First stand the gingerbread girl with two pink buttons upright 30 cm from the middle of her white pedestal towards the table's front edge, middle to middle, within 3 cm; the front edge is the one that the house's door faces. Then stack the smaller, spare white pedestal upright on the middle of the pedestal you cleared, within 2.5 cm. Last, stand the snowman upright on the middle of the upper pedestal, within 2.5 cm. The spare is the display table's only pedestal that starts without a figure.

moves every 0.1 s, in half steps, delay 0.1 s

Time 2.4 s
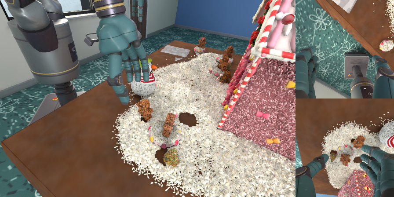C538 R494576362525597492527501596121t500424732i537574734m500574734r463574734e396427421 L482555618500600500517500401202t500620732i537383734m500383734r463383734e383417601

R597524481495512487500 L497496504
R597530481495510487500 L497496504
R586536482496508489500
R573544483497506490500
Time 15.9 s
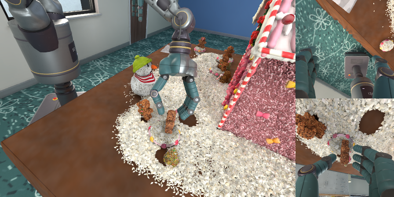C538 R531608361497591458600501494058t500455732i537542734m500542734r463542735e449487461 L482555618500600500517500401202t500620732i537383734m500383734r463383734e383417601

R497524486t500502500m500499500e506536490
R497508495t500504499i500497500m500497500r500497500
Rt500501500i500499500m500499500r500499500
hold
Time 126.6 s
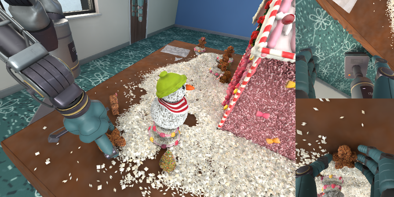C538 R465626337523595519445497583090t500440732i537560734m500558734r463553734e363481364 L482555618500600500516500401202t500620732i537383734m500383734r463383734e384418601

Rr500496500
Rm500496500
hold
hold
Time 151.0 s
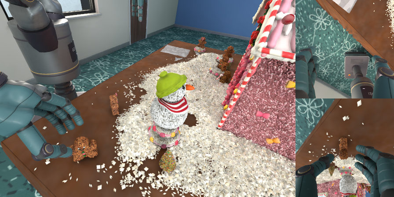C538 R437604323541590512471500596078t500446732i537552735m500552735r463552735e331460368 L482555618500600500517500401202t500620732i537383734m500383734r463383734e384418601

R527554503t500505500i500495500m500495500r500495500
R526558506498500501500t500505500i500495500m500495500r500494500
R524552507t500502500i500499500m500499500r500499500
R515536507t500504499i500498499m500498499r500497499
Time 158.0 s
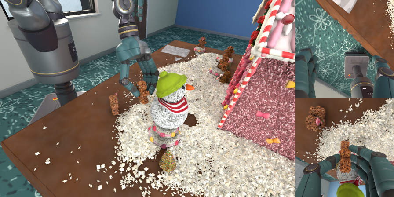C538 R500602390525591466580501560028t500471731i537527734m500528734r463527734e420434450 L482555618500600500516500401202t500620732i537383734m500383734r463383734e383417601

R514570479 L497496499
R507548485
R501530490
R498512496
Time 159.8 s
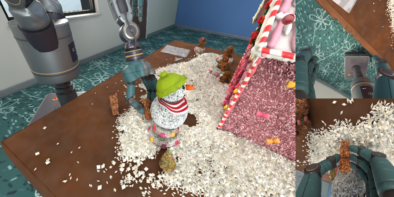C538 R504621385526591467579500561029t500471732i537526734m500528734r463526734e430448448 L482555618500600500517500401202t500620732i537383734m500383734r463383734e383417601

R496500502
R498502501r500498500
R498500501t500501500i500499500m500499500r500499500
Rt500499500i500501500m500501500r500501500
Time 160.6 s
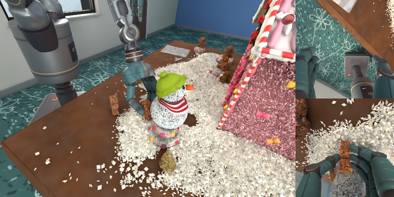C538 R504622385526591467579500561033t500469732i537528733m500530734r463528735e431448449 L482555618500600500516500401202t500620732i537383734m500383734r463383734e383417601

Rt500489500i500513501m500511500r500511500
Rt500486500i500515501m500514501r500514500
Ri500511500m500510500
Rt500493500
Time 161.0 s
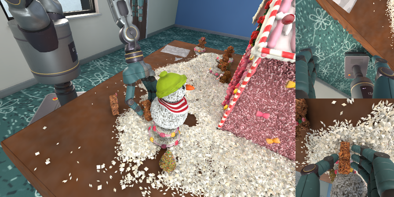C538 R504622385526591467579500561056t500458732i537541735m500542735r463540735e431448449 L482555618500600500516500401202t500620732i537383734m500383734r463383734e383417601

Rm500502500
Ri500501500r500501500
hold
hold
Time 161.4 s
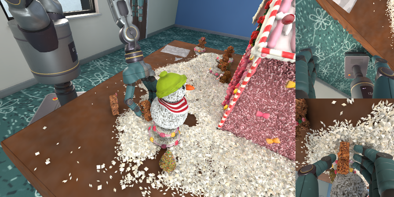C538 R504622385526591467579500561063t500453732i537544734m500545734r463544735e431448449 L482555618500600500517500401202t500620732i537383734m500383734r463383734e383417601

hold
hold
hold
hold
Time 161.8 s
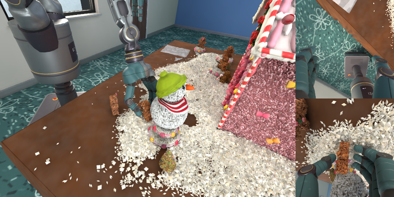C538 R504622385526591467579500561063t500453732i537544734m500545735r463544735e431448449 L482555618500600500516500401202t500620732i537383734m500383734r463383734e383417601

hold
hold
hold
hold
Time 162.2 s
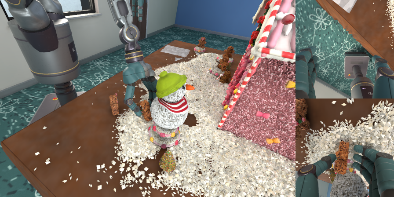C538 R504622385526591467579500561063t500453732i537544734m500545735r463544735e431448449 L482555618500600500516500401202t500620732i537383734m500383734r463383734e383417601

hold
hold
hold
hold
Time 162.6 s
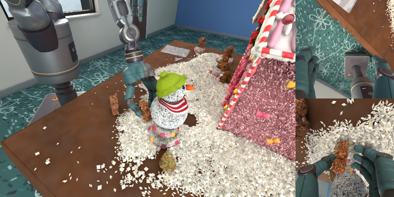C538 R504622385526591467579500561063t500453732i537544734m500545735r463544735e431448449 L482555618500600500516500401202t500620732i537383734m500383734r463383734e383417601

hold
hold
hold
hold
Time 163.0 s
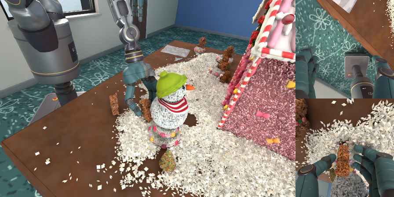C538 R504622385526591467579500561063t500453732i537544734m500545735r463544735e431448449 L482555618500600500516500401202t500620732i537383734m500383734r463383734e383417601

hold
hold
hold
hold
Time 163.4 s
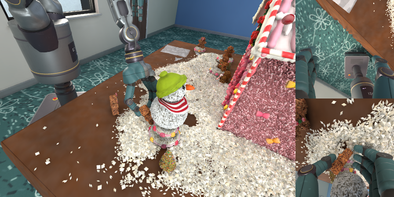C538 R504622385526591467579500561064t500453732i537544734m500545735r463544735e431448449 L482555618500600500516500401202t500620732i537383734m500383734r463383734e383417601

hold
hold
hold
hold
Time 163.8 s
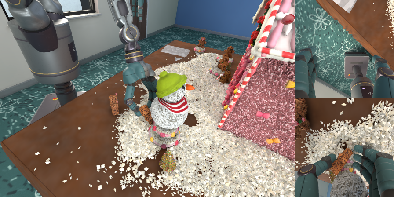C538 R504622385526591467579500561064t500453732i537544734m500545735r463544735e431448449 L482555618500600500516500401202t500620732i537383734m500383734r463383734e383417601

hold
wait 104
R504496495
R508496489t500502500i500498500m500498500r500498500
R508496486t500503499i500499500m500499500
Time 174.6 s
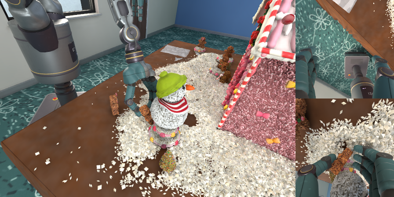C538 R505622384526591467579500561063t500453732i537544734m500545735r463544735e431449448 L482555618500600500516500401202t500620732i537383734m500383734r463383734e383417601

R507496485t500506499i500498500m500497500r500497500
Rt500501500i500499500m500499500r500499500
R504496500
Rr500501500
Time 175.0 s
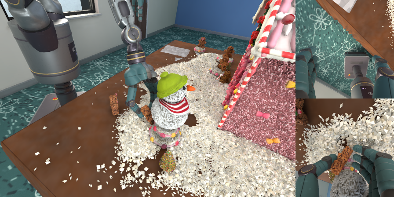C538 R506622382526591467579500561059t500455732i537543734m500543734r463542735e430450445 L482555618500600500517500401202t500620732i537383734m500383734r463383734e383417601

Ri500498500m500497500r500497500
Ri500492500m500492500r500491500
Ri500489500m500488500r500488500
R496496500i500489500m500488500r500488500
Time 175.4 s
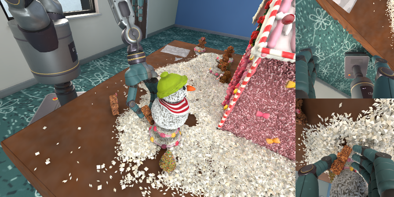C538 R506623382526591467579500561053t500454732i537537734m500536734r463535735e430450445 L482555618500600500517500401202t500620732i537383734m500383734r463383734e383417601

Ri500489500m500489500r500494500
Ri500496500m500495500r500494500
Ri500496500m500496500r500495500
Rt500502500i500501500m500499500r500499500
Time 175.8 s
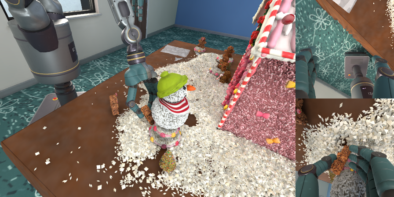C538 R506623382526591467579500561045t500454732i537528734m500527735r463527735e430450445 L482555618500600500516500401202t500620732i537383734m500383734r463383734e383417601

Rt500505499i500499500m500498499r500499499
Rt500508498i500497499m500497499r500498499
Rt500508498m500496499
hold
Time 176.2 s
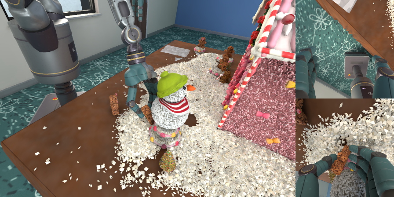C538 R506623382526591467579500561041t500458731i537527734m500527735r463525734e430450445 L482555618500600500516500401202t500620732i537383734m500383734r463383734e383417601

Rt500506499i500497499
Rm500495498r500499499
Rr500498500
Ri500498500m500494498
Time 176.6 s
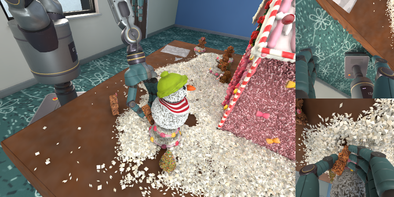C538 R506623382526591467579500561039t500461731i537525733m500528735r463523733e430450445 L482555618500600500516500401202t500620732i537383734m500383734r463383734e383417601

Rr500499500
Rt500504499
Ri500498500r500499500
hold
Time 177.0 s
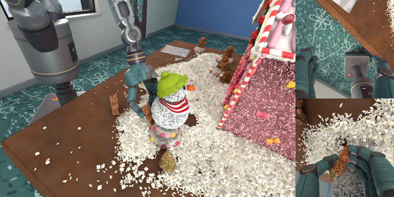C538 R506623382526591467579500561038t500461731i537524734m500528735r463522734e430450445 L482555618500600500516500401202t500620732i537383734m500383734r463383734e383417601

Rm500493498
hold
Rt500505500
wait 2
Rt500505499i500498500r500499500
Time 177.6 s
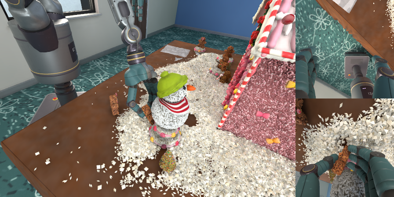C538 R506623382526591467579500561037t500462731i537523734m500527735r463522734e430450445 L482555618500600500516500401202t500620732i537383734m500383734r463383734e383417601

Rm500492499
Rr500498500
Rt500505499m500492498
Rt500506499i500498500
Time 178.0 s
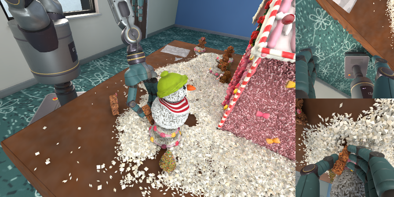C538 R506623382526591467579500561037t500462731i537522734m500527736r463520734e430450445 L482555618500600500516500401202t500620732i537383734m500383734r463383734e383417601

Rm500492498r500499500
hold
Rm500491498r500499500
Rt500506499i500498500m500490497r500499500
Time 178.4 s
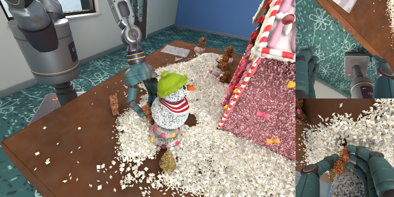C538 R506623382526591467579500561035t500463731i537520734m500527736r463519734e430450445 L482555618500600500516500401202t500620732i537383734m500383734r463383734e383417601

hold
hold
hold
Ri500499500r500498500
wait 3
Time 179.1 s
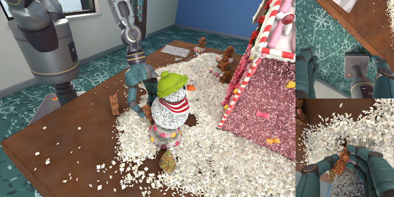C538 R506623382526591467579500561035t500464731i537518734m500527736r463517734e430450445 L482555618500600500516500401202t500620732i537383734m500383734r463383734e383417601

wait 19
R497490504
R494486506
R493482508
R491482509
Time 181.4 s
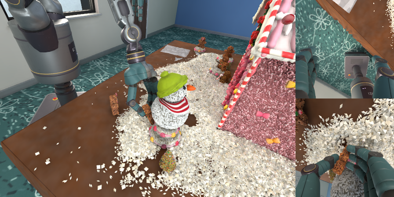C538 R505621383526591467579500561034t500464731i537518734m500527736r463517734e430448446 L482555618500600500516500401202t500620732i537383734m500383734r463383734e383417601

R492478514
R487478518
R484482520t500506499i500499500m500489497
R482486521
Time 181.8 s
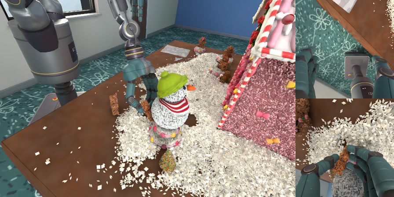C538 R504618385526591467579499561034t500464731i537518734m500527736r463517734e428445448 L482555618500600500516500401202t500620732i537383734m500383734r463383734e383417601

R484490520
R485492518
hold
R496496505
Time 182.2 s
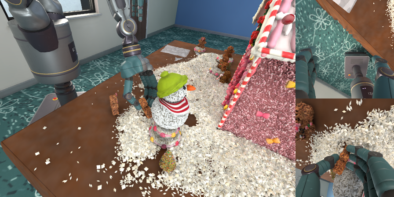C538 R501617389526591467579499561034t500465732i537517734m500527737r463517734e428443453 L482555618500600500516500401202t500620732i537383734m500383734r463383734e383417601

hold
hold
hold
hold
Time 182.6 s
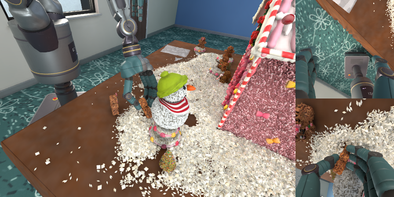C538 R501617389526591467579500561034t500465732i537517734m500527737r463517734e428443453 L482555618500600500517500401202t500620732i537383734m500383734r463383734e383417601

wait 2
R501496506493494508500
R504498511489488517500
R507500517486484524500
R507500512484482525500
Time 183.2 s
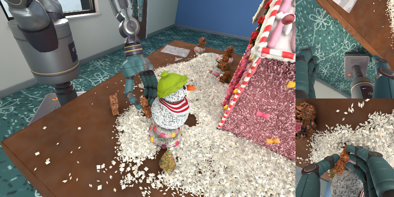C538 R501617390522591465576507565034t500465732i537517734m500527737r463517734e429444454 L482555618500600500517500401202t500620732i537383734m500383734r463383734e383417601

R509502516484480525500
R508500514484480525500
R506500515486482521500
R505500513489486517500
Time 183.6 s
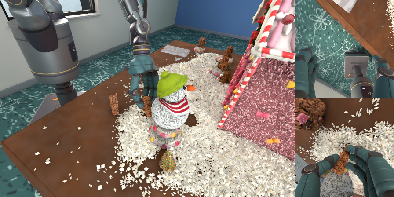C538 R503618392510590457563528573033t500465732i537517734m500527737r463517734e433449456 L482555618500600500516500401202t500620732i537383734m500383734r463383734e383417601

hold
R499496503496498502500
hold
hold
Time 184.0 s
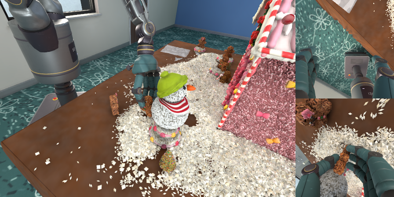C538 R503619393506588452555537575033t500465732i537517734m500527737r463517734e435452459 L482555618500600500516500401202t500620732i537383734m500383734r463383734e383417601

hold
R498496501
hold
R498498501
hold
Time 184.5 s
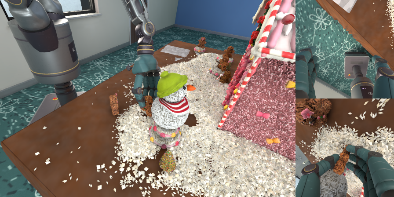C538 R504619393506588452555537575033t500465732i537517734m500527737r463517734e435452459 L482555618500600500517500401202t500620732i537383734m500383734r463383734e383417601

hold
R498494501
hold
hold
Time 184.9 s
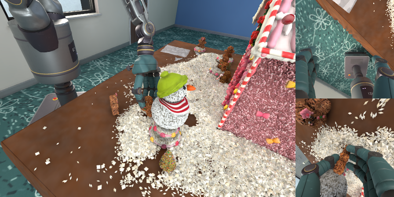C538 R504619393506588452555537575033t500465732i537517734m500527737r463517734e435452459 L482555618500600500516500401202t500620732i537383734m500383734r463383734e383417601

R498504501
R498512501
R497518499
R494516497
